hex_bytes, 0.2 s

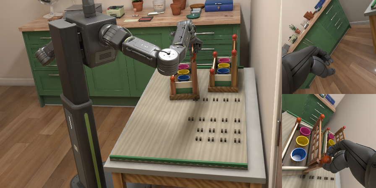R 218 637 1787, -1 100 1, 59 0 81, 21, tips 12 23 104, 19 56 105, 6 56 105, -9 36 47, -18 35 43. L -404 771 2311, -2 100 2, -53 1 -85, 16, tips 12 -25 105, 20 -53 106, 5 -54 105, -8 -34 56, -18 -33 50. Base. Camera 910, -4 43 90, 99 10 0

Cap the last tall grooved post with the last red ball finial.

8168008297EC8227E2EEE800800800800800800800800800800800800800800800800800800800800800CED800800800800800800800800800800800800800800800800800800
